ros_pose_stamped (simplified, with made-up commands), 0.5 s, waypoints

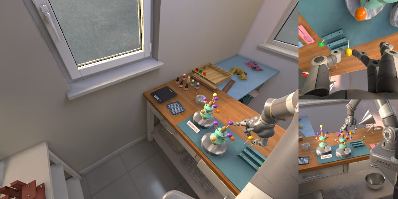R 604 -205 184, 15 -14 -98, 84 54 5, 19, tips 0 -22 175, 30 100 175, 0 21 177, -30 108 170. Base. Camera 16 188 872, 66 28 -70, 39 -92 0
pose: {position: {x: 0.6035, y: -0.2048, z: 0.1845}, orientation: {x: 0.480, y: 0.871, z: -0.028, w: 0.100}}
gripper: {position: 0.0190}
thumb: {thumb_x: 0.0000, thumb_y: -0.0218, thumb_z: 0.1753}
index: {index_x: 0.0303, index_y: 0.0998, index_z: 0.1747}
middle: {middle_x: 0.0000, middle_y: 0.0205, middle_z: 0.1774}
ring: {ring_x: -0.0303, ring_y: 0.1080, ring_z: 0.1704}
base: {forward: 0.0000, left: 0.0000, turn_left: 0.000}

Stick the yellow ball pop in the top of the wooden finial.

pose: {position: {x: 0.5855, y: -0.0959, z: 0.3204}, orientation: {x: 0.483, y: 0.869, z: -0.032, w: 0.098}}
gripper: {position: 0.0044}
thumb: {thumb_x: 0.0000, thumb_y: -0.0090, thumb_z: 0.1704}
index: {index_x: 0.0303, index_y: 0.0995, index_z: 0.1749}
middle: {middle_x: 0.0000, middle_y: 0.0011, middle_z: 0.1693}
ring: {ring_x: -0.0303, ring_y: 0.1082, ring_z: 0.1702}
